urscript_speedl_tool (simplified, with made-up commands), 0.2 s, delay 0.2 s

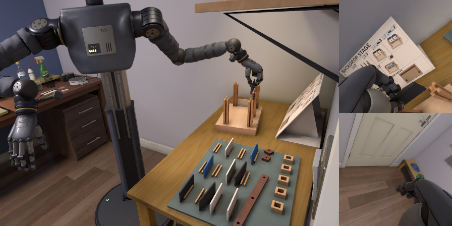R -467 412 640, 0 100 0, 12 0 -99, 96, tips 15 -12 123, 21 106 124, 4 106 125, -13 107 122, -28 104 102. L 395 413 1162, 5 99 13, -90 -1 44, 2, tips 15 -38 125, 24 -55 126, 7 -55 126, -10 -41 59, -21 -41 54. Base. Camera 664, -4 42 91, 100 9 0

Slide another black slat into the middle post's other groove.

right: speedl(in_tool([0.000, 0.000, 0.000, 0.00, 0.00, 0.00]), a=5)
right: rq_move(0)
right: set_thumb([0.000, 0.000, 0.000])
right: set_index([0.000, 0.000, 0.000])
right: set_middle([0.000, 0.000, 0.000])
right: set_ring([0.000, 0.000, 0.000])
right: set_little([0.000, 0.000, 0.000])
left: speedl(in_tool([0.000, 0.000, 0.000, 0.00, 0.00, 0.00]), a=5)
left: rq_move(255)
left: set_thumb([0.000, 0.000, 0.000])
left: set_index([0.000, 0.000, 0.000])
left: set_middle([0.000, 0.000, 0.000])
left: set_ring([0.000, 0.000, 0.000])
left: set_little([0.000, 0.000, 0.000])
set_base([0.000, 0.000, 0.00])
